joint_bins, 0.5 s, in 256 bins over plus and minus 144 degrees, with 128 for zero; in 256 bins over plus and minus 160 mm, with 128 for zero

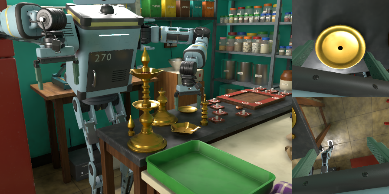R joints -46 115 71 99 101 -91 33, 477 -398 265, 0 0 -100, 0 -100 0, 110. L joints 107 54 -117 115 -104 65 -137, 406 270 28, -1 -1 -100, -36 -93 1, 110. Torso joints 459. Base. Camera 1362 -653 449, -79 55 -26, 57 82 -2

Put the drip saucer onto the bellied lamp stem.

128 128 128 128 128 128 128 255 127 128 128 127 127 127 128 162 128 128 128 128
